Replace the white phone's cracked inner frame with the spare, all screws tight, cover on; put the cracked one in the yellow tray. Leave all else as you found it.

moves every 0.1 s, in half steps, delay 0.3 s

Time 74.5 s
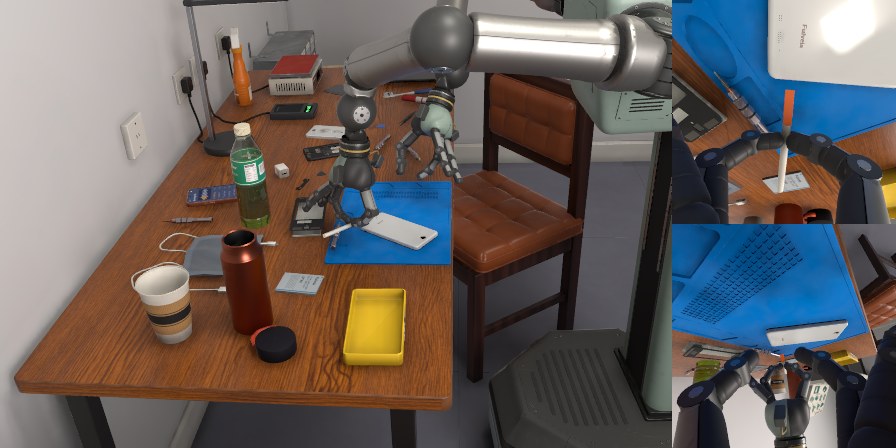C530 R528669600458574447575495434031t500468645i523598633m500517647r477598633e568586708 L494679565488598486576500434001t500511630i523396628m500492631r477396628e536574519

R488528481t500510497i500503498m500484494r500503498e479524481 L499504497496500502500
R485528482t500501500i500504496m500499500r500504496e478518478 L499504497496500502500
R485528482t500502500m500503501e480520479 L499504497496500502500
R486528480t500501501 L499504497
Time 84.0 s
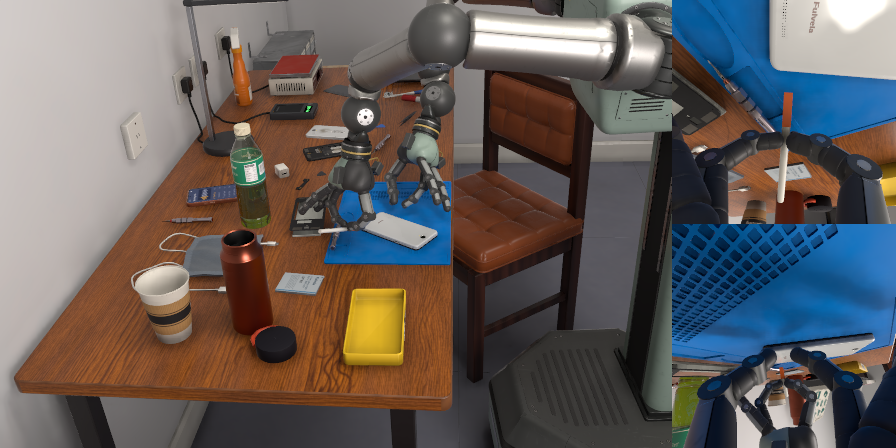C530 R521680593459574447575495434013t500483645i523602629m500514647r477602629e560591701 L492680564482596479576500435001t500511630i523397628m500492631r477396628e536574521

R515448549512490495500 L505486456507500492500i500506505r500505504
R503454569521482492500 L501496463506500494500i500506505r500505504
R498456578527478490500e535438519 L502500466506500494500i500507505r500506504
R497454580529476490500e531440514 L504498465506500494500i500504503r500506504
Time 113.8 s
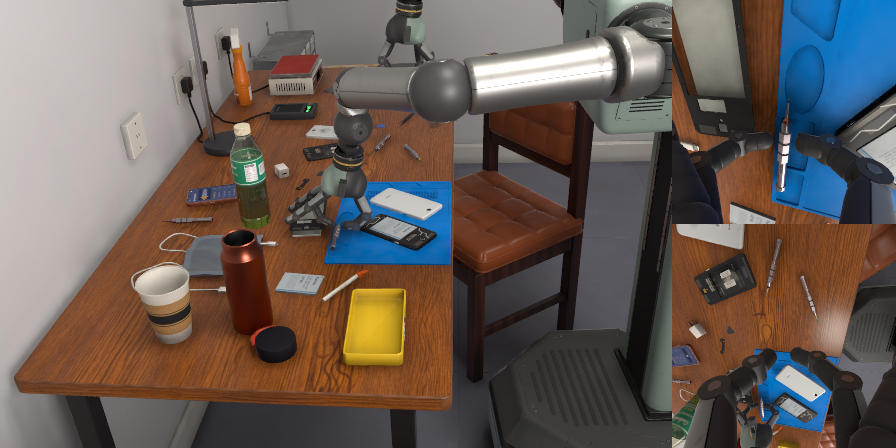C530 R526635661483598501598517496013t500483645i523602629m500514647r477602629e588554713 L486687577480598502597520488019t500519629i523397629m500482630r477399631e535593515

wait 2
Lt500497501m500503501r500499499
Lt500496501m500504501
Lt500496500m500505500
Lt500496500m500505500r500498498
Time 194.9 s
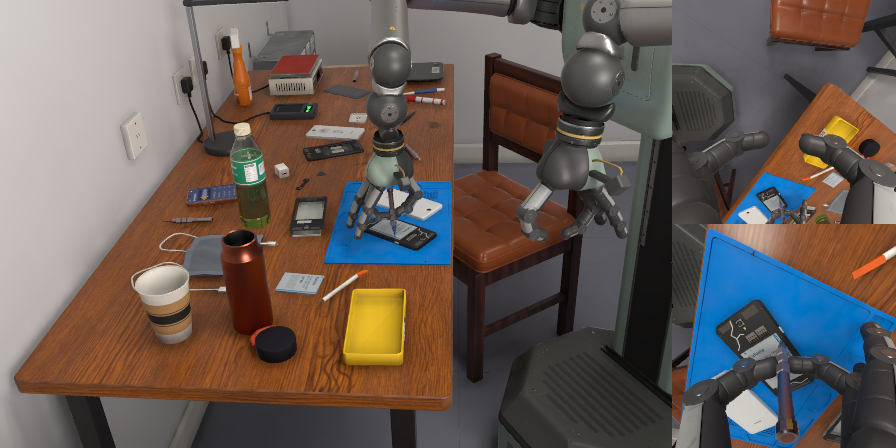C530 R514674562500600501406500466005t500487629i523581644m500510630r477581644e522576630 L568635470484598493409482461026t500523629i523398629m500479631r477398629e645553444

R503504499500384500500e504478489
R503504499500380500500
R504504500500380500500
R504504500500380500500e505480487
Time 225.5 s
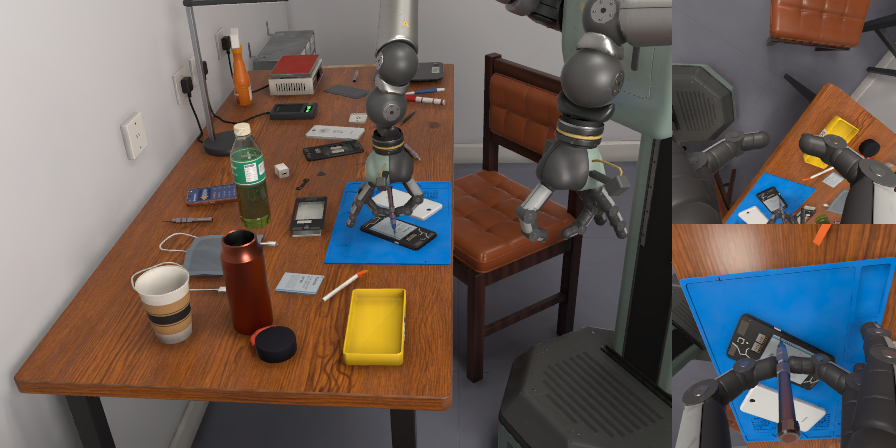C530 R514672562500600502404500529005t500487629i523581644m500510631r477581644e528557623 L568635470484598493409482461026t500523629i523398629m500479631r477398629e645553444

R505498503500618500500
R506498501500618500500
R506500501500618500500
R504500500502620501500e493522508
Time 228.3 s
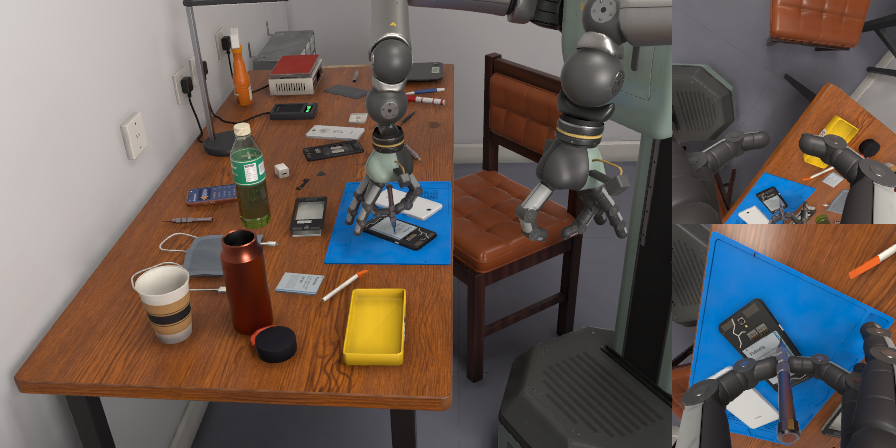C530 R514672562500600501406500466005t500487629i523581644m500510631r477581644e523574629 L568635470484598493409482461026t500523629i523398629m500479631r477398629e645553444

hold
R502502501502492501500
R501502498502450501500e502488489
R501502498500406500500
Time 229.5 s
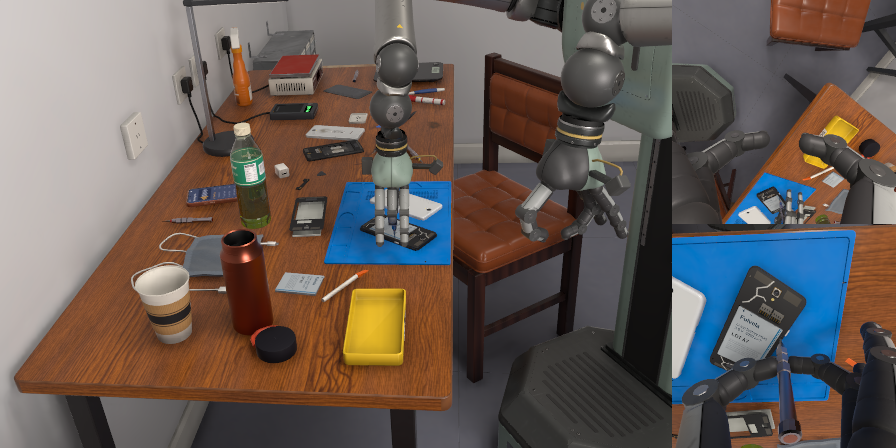C530 R515673561497600500514500401005t500487629i523581644m500510631r477581644e525566626 L568635470484598493409482461026t500523629i523398629m500479631r477398629e645553444

R504502505500380500500e509476489
R504502505498380499500
R503502507500382500500e511476486
R503502507500386500500e505490491
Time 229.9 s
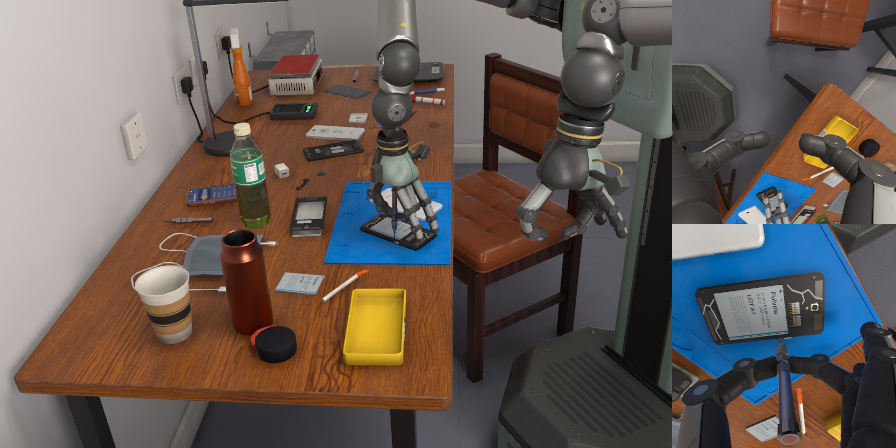C530 R516673561498600498586501448005t500487629i523581644m500510631r477581644e526561625 L568635470484598493409482461026t500523629i523398629m500479631r477398629e645553444

R501502505500386500500
R500502507501386498500e498504499
R500502507500386500500
R499502506500388500500e497510498
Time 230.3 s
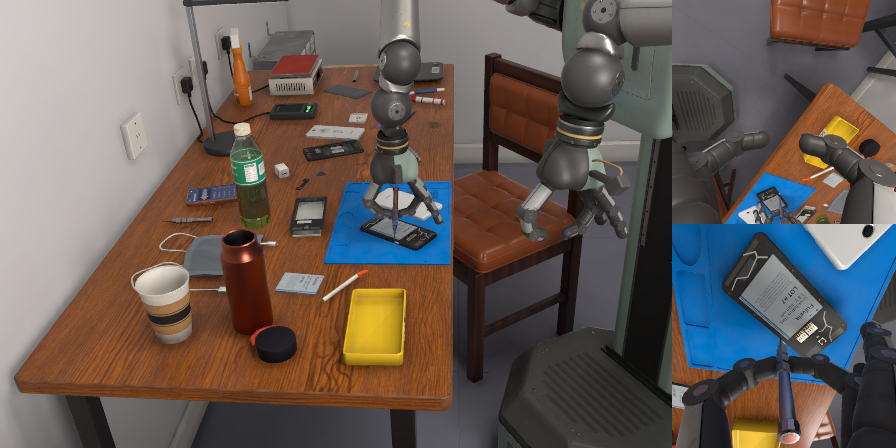C530 R516673562500600498595501532005t500487629i523581644m500510631r477581644e528557624 L568635470484598493409482461026t500523629i523398629m500479631r477398629e645553444

R500502504500386500500e496512500
R498502503500386500500e497510498
R498502503500386500500e495512497
R498502503500386500500
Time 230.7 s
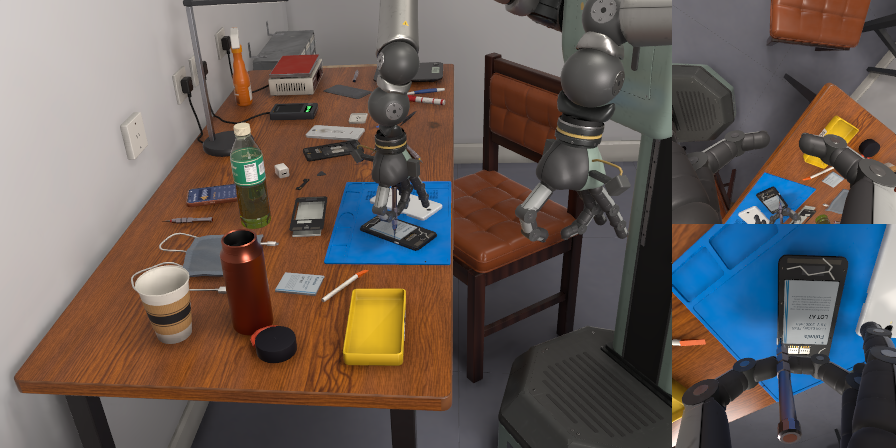C530 R516673563501600499539500592005t500487629i523581644m500510631r477581644e527558624 L568635470484598493409482461026t500523629i523398629m500479631r477398629e645553444

R496502502500384500500e498508492
R497502501500384500500e494518499
R497502501500382500500
R497502501500380500500
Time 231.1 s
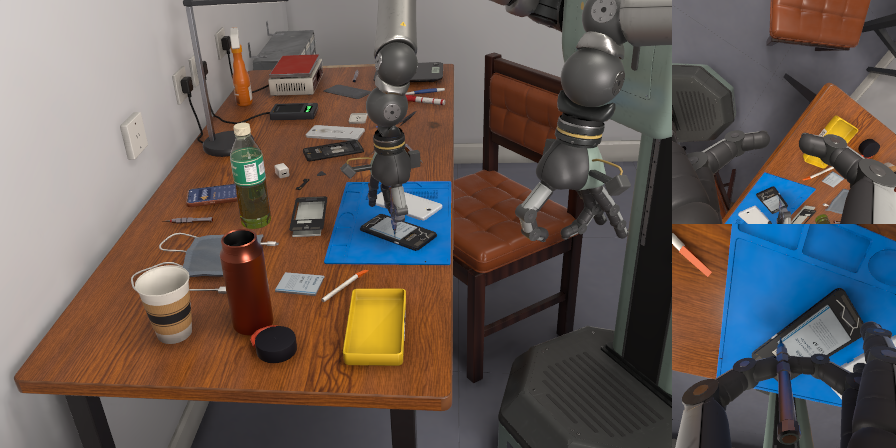C530 R515673563501600501446500584005t500487629i523581644m500510631r477581644e527559623 L568635470484598493409482461026t500523629i523398629m500479631r477398629e645553444

R500502500500408500500
R500502500500456500500
hold
hold
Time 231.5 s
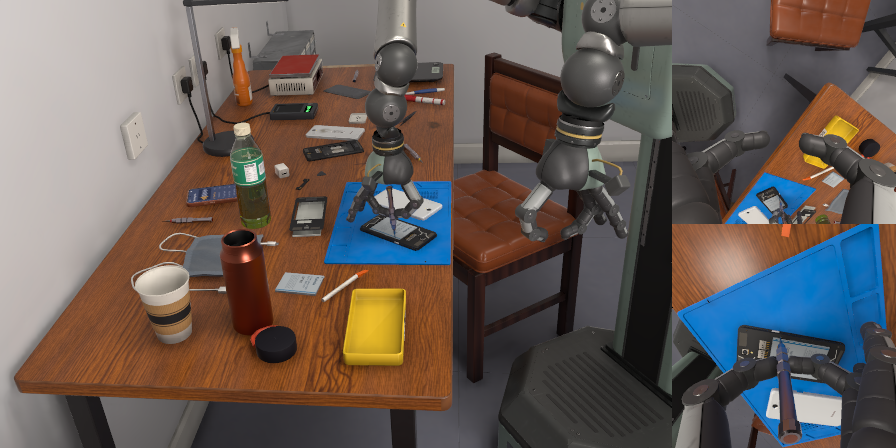C530 R514673562500600501403500525005t500487629i523581644m500510631r477581644e528557621 L568635470484598493409482461026t500523629i523398629m500479631r477398629e645553444

R501494503
R501486503500508500500
R502488504500550500500e491518515
R504494505500594500500e480544525
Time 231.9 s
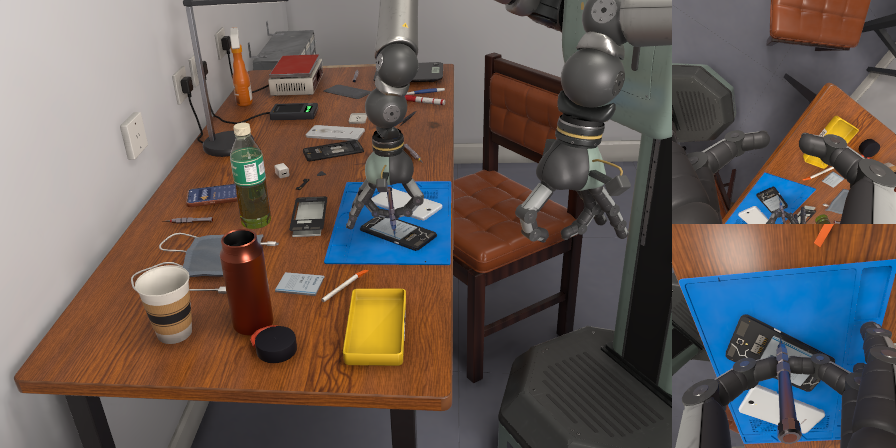C530 R514673562500600501401500514005t500487629i523581644m500510631r477581644e528556621 L568635470484598493409482461026t500523629i523398629m500479631r477398629e645553444

R504498505500616500500
R502498504500620500500
R506498501500618500500
R506498501502618501500
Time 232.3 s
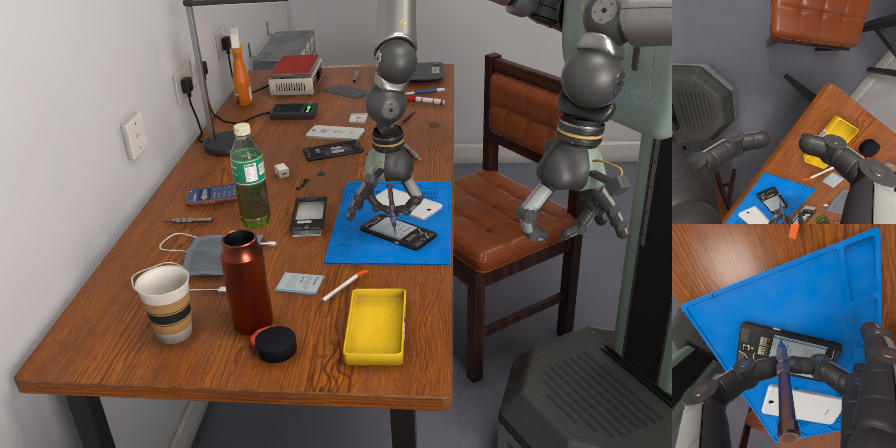C530 R515672563501600501418500557005t500487629i523581644m500510631r477581644e526562626 L568635470484598493409482461026t500523629i523398629m500479631r477398629e645553444

R506500501502618501500
R504500500500620500500e495522509
R505498499500618500500e497510505
R504498498500618500500
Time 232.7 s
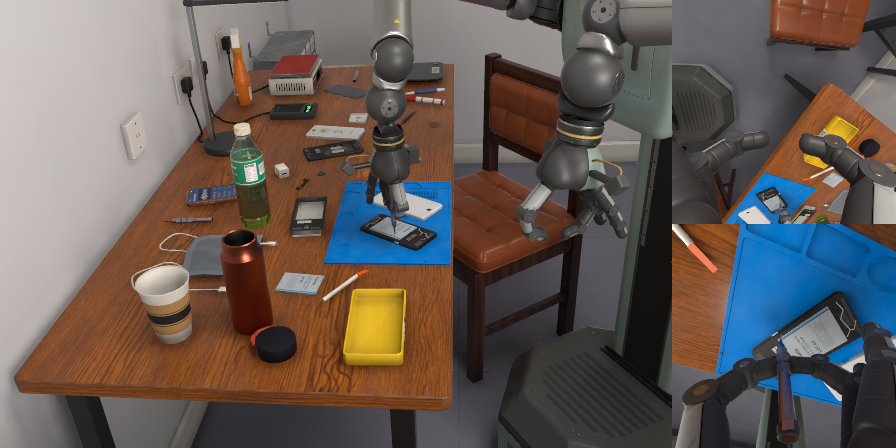C530 R515671563502600500493500600005t500487629i523581644m500510631r477581644e524569630 L568635470484598493409482461026t500523629i523398629m500479631r477398629e645553444

R504498498499618502500
R504500498500618500500e496522502
R502498497500620500500
R501498498500618500500e499508495
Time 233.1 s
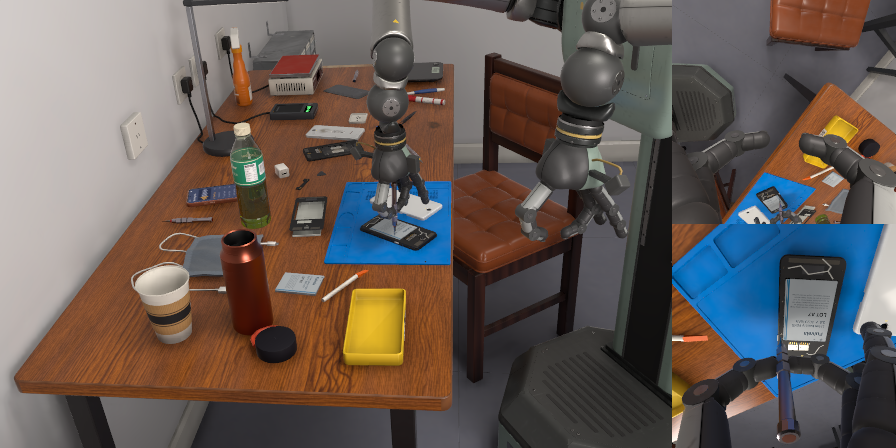C530 R516672562501600498573500568005t500487629i523581644m500510631r477581644e523573632 L568635470484598493409482461026t500523629i523398629m500479631r477398629e645553444

R498498499500618500500e503486488
R499498497500618500500
R499498497500618500500e501498487
R497500501500618500500e501496491
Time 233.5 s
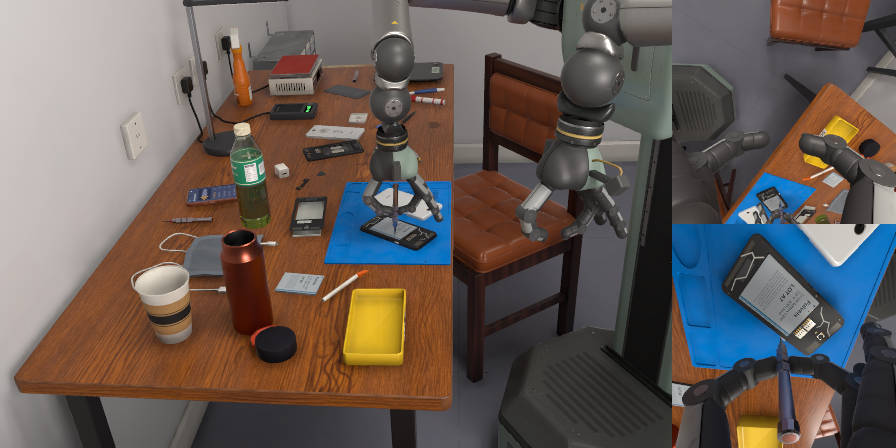C530 R516671561500600498599500485005t500487629i523581644m500510631r477581644e523573631 L568635470484598493409482461026t500523629i523398629m500479631r477398629e645553444

R497498501500618500500e501498491
R498500503500620500500e501498491
R496498502500618500500e501500491
R496498502500618500500e501496491
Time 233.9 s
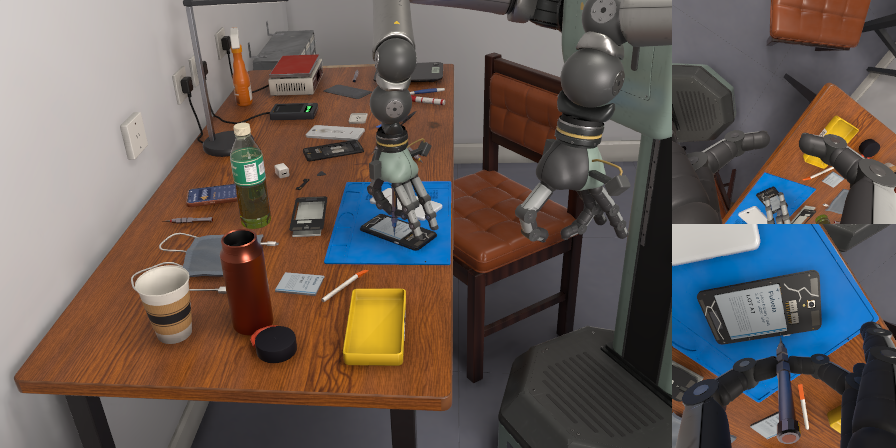C530 R515672561498600499551500414005t500487629i523581644m500510631r477581644e523573630 L568635470484598493409483461026t500523629i523398629m500479631r477398629e645553444

R498498503500618500500
R500498504500620500500e501496494
R500500507500618500500e501496494
R500498507502610501500
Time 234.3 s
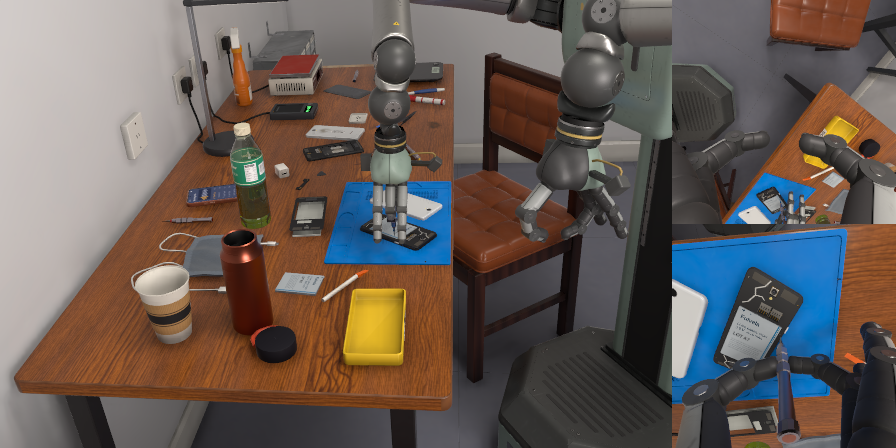C530 R514672561498600501465500406005t500487629i523581644m500510631r477581644e523573629 L568635470484598493409482461026t500523629i523398629m500479631r477398629e645553444

R500498504500570500500
R501500503499524502500
hold
hold
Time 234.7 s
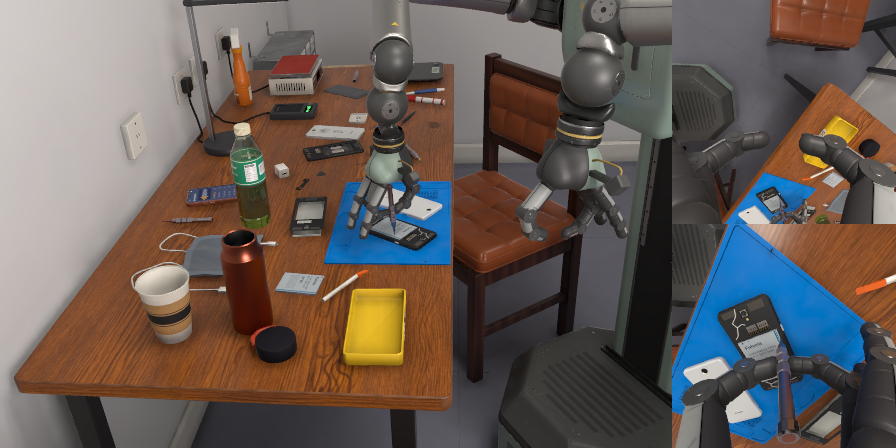C530 R514672562500600502407500465005t500487629i523581644m500510631r477581644e523574629 L568635470484598493409482461026t500523629i523398629m500479631r477398629e645553444

R502506501
R503514502
R503512502
R502504501500492500500
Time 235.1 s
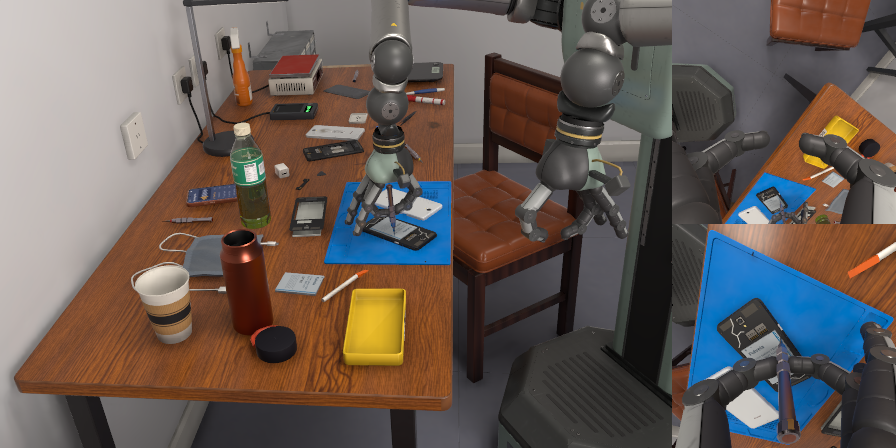C530 R514672562499600502406499466005t500487629i523581644m500510631r477581644e523574629 L568635470484598493409483461026t500523629i523398629m500479631r477398629e645553444

R502504501500456500500e502490492
R502504501500418500500
R503504499501400498500
R503504499501396498500e504482493
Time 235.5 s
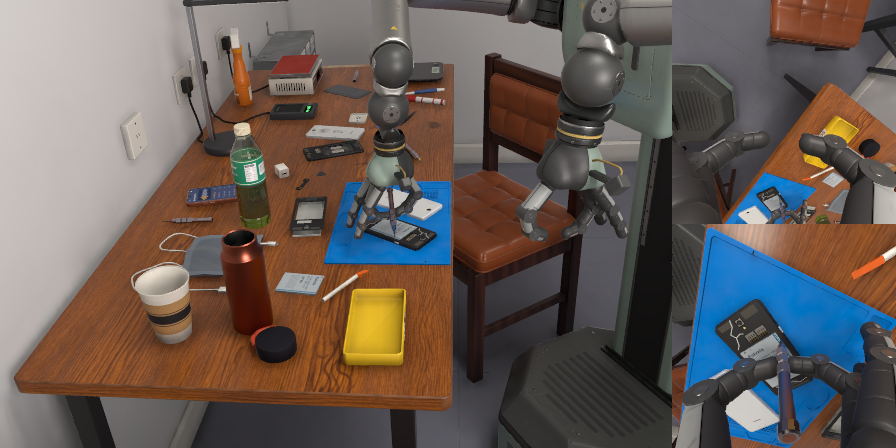C530 R514673562498600502412499453005t500487629i523581644m500510631r477581644e523574628 L568635470484598493409482461026t500523629i523398629m500479631r477398629e645553444

R504504500498396499500
R504504500498396499500e506480494
R503502502500394500500
R506502501500394500500
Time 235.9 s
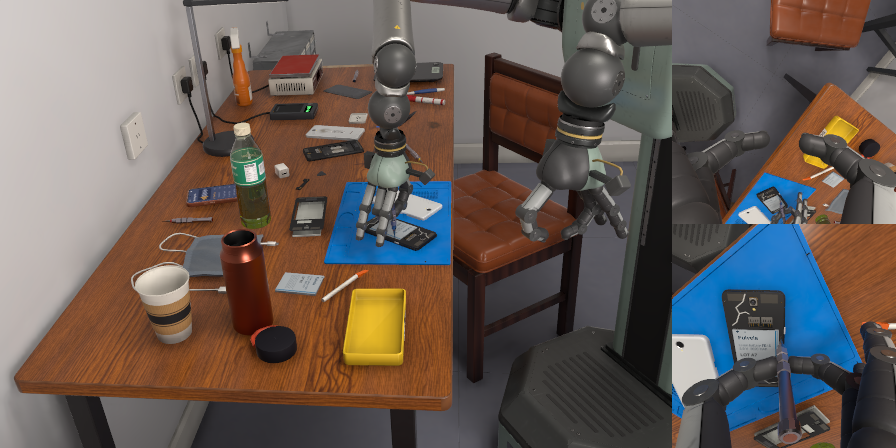C530 R514673561498600501458500409005t500487629i523581644m500510631r477581644e524569627 L568635470484598493409483461026t500523629i523398629m500479631r477398629e645553444

R506504501500394500500e505480491
R505504503500396500500
R504504505500396500500e501498498
R504502505498396499500
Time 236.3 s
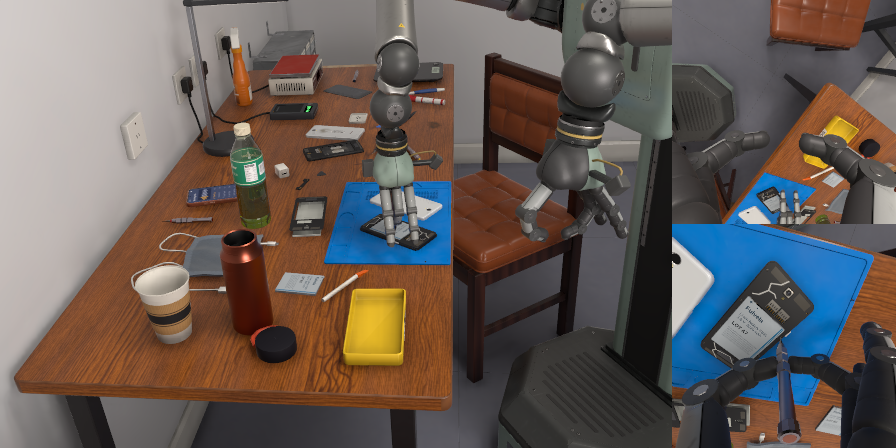C530 R515673561498600499544500410005t500487629i523581644m500510631r477581644e525564626 L568635470484598493409482461026t500523629i523398629m500479631r477398629e645553444

R504504505498396499500e498508503
R503504507500402500500e497508505
R503504507500438500500
hold
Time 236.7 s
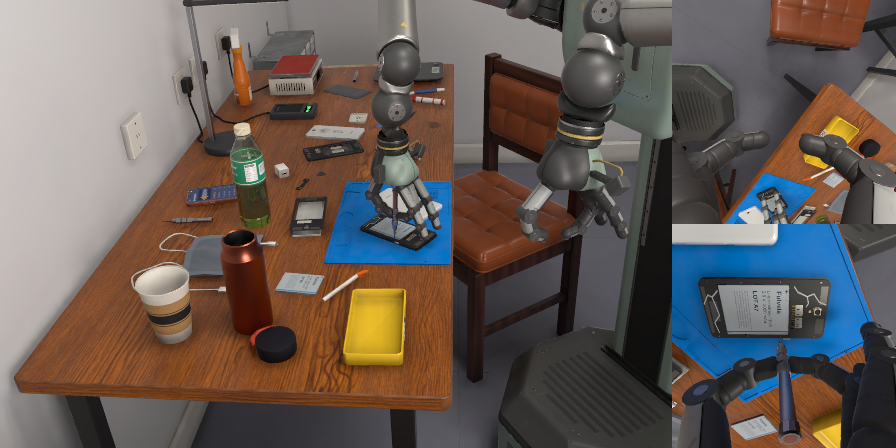C530 R516673561499600498594500466005t500487629i523581644m500510631r477581644e525563627 L568635470484598493409482461026t500523629i523398629m500479631r477398629e645553444

R502504504500496500500
hold
hold
R501490503
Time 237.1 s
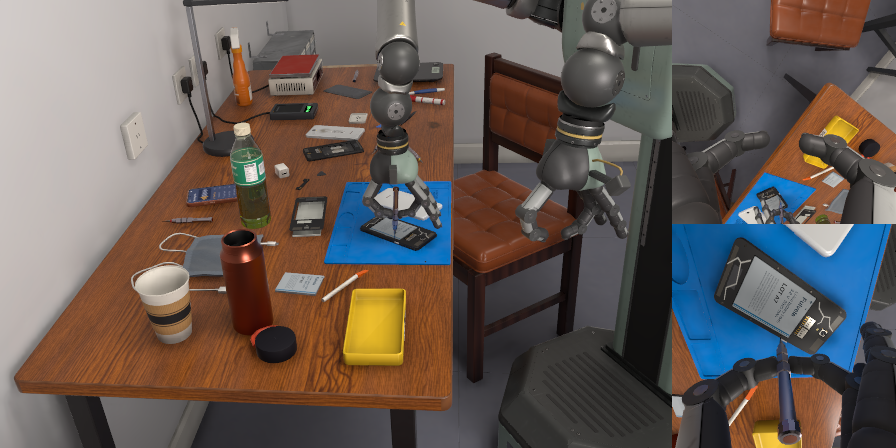C530 R516673561499600498600501493005t500487629i523581644m500510631r477581644e525563627 L568635470484598493409482461026t500523629i523398629m500479631r477398629e645553444

R501480503
R501482503
hold
R502498501
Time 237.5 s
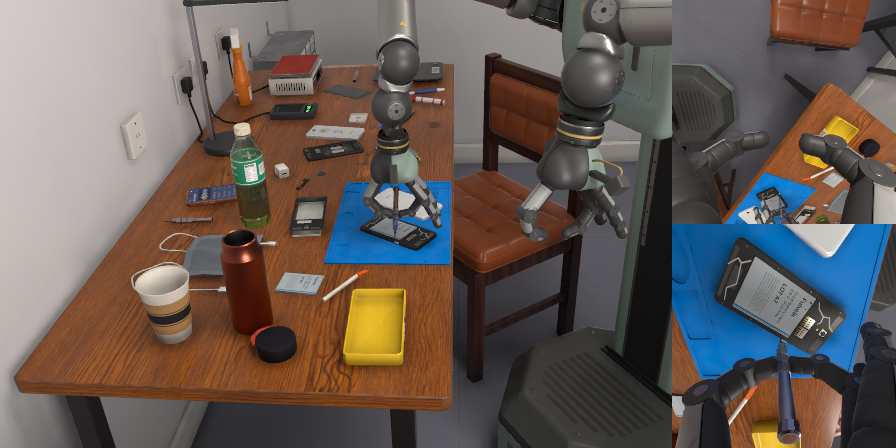C530 R516672561499600498600500493005t500487629i523581644m500510631r477581644e526562628 L568635470484598493409483461026t500523629i523398629m500479631r477398629e645553444

hold
hold
hold
R510496483500544500500
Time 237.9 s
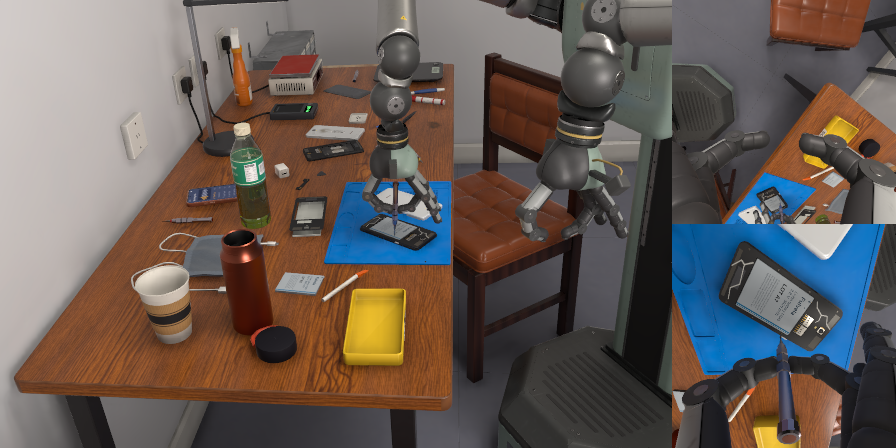C530 R516671561499600498600500493005t500487629i523581644m500510631r477581644e526562628 L568635470484598493409482461026t500523629i523398629m500479631r477398629e645553444

R520494466500590500500
R524492459500606500500e496522463
R527494455500610500500e499520455
R532504447500610500500e499528446
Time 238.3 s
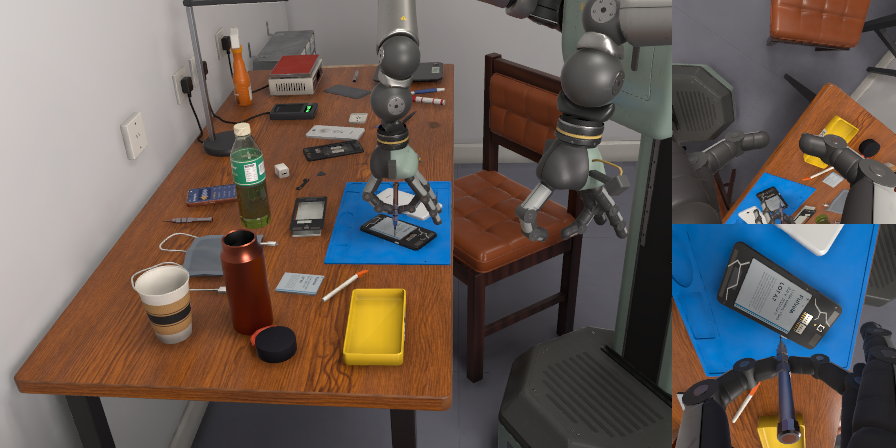C530 R517670559499600498596500471005t500487629i523581644m500510631r477581644e525564625 L568635470484598493409482461026t500523629i523398629m500479631r477398629e645553444

R537514441500608500500e500538437
R530516450500608500500e501542443
R519514467500600500500e504526458
R511508486499564502500e504510477
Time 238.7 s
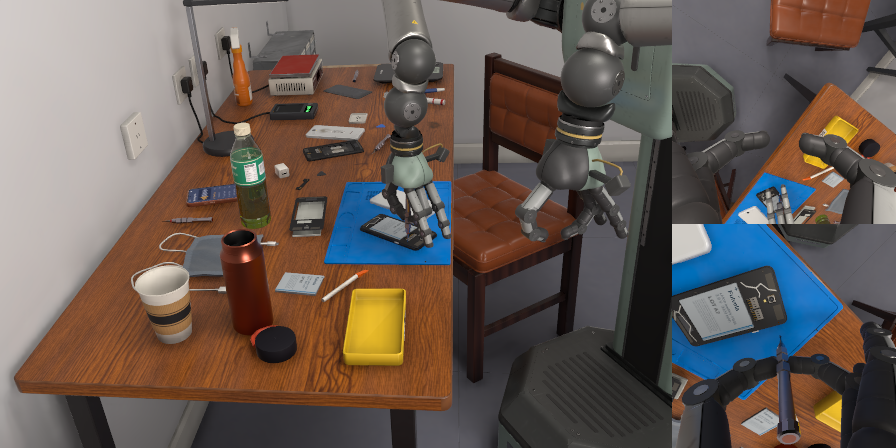C530 R524671546498600499534500406005t500487629i523581644m500510631r477581644e525570614 L568635470484598493409482461026t500523629i523398629m500479631r477398629e645553444

R504500498499524502500e502500492
hold
R501498503
hold
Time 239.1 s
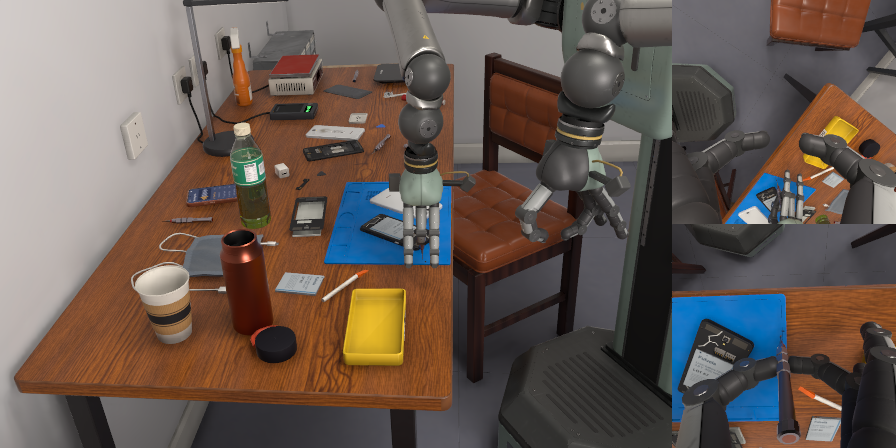C530 R527673541497600501487500401005t500487629i523581644m500510631r477581644e525573609 L568635470484598493409483461026t500523629i523398629m500479631r477398629e645553444

hold
hold
hold
R498502503
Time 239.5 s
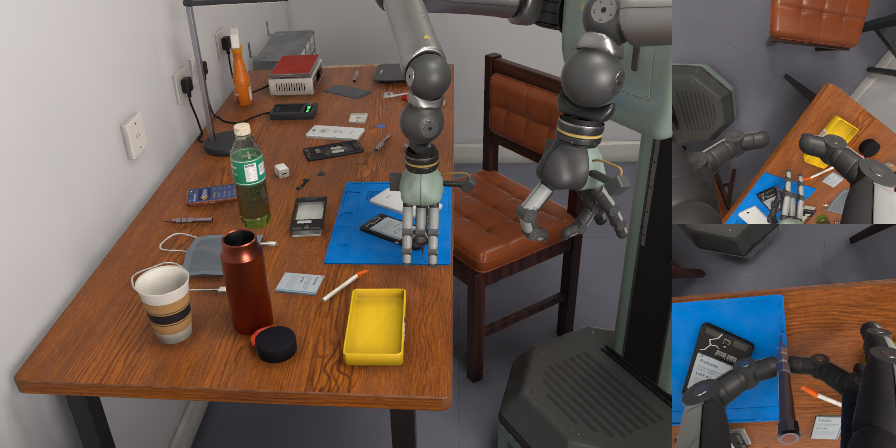C530 R527673541497600500487500401005t500487629i523581644m500510631r477581644e525573609 L568635470484598493409483461026t500523629i523398629m500479631r477398629e645553444

R496506502
R493506503
R493504503
R493502503
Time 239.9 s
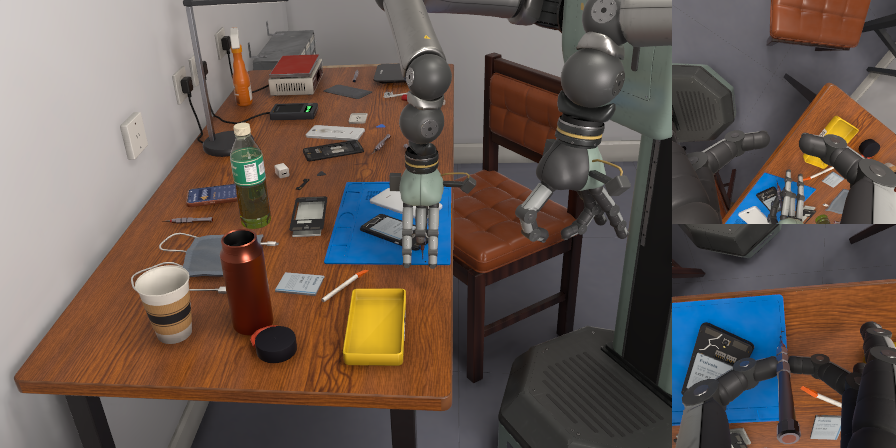C530 R526674541497600500487500401005t500487629i523581644m500510631r477581644e525574609 L568635470484598493409482461026t500523629i523398629m500479631r477398629e645553444

R495502504
R495502504
R495500501
R496500500
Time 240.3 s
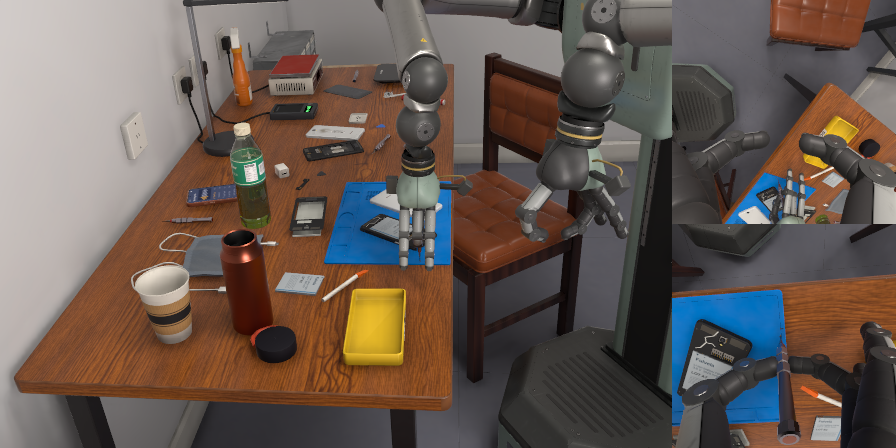C530 R525675541497600500487500401005t500487629i523581644m500510631r477581644e525574609 L568635470484598493409482461026t500523629i523398629m500479631r477398629e645553444

R499500497
R499498497
R499498497
R499498497
